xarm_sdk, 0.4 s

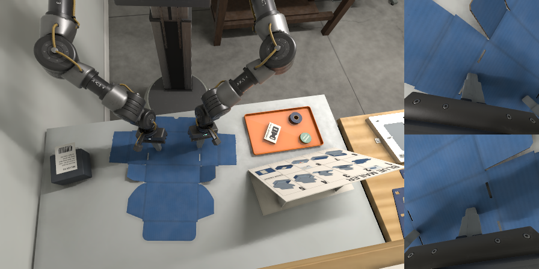R 586 -42 17, 25 15 -96, -13 -97 -19, 0. L 575 136 18, 28 -12 -95, 27 -94 19, 0. Base. Camera 862 101 910, -35 5 -94, 2 100 4
right.set_servo_cartesian([586.3, -41.6, 17.2, -168.8, -12.9, -10.1])
right.set_gripper_position(0)
left.set_servo_cartesian([574.7, 136.0, 18.2, 168.6, -13.2, 18.7])
left.set_gripper_position(0)
base.move(0.0, 0.0, 0.0)

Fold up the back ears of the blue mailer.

right.set_servo_cartesian([586.7, -41.5, 15.0, -168.7, -12.7, -9.2])
right.set_gripper_position(3)
left.set_servo_cartesian([569.4, 136.1, 14.9, 168.7, -12.8, 19.5])
base.move(-0.1, 0.0, 0.0)
